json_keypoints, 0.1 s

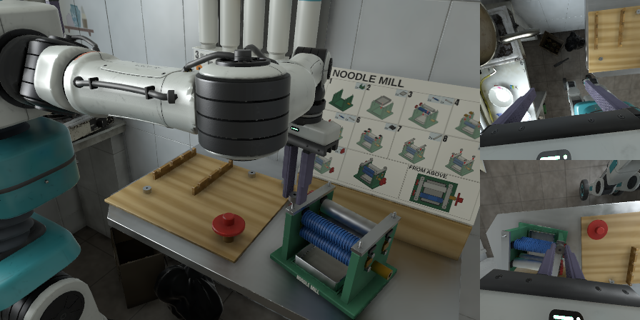R 318 -517 187, 0 0 -100, 27 96 0, 22. L 331 230 406, 0 0 -100, 0 -100 0, 128. Base. Camera -250 -695 578, 77 42 -47, 49 -87 2
{"right": {"points": [318.1, -516.3, 307.5, 311.9, -536.9, 187.5, 323.4, -496.2, 187.4]}, "left": {"points": [330.7, 230.0, 526.3, 330.9, 155.9, 406.3, 330.7, 303.9, 406.3]}, "base": [0.0, 0.0, 0.000]}

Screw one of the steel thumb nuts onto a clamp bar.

{"right": {"points": [317.9, -516.3, 297.5, 314.9, -526.4, 177.5, 320.4, -506.7, 177.4]}, "left": {"points": [330.7, 230.1, 526.3, 330.8, 156.1, 406.3, 330.6, 304.1, 406.2]}}
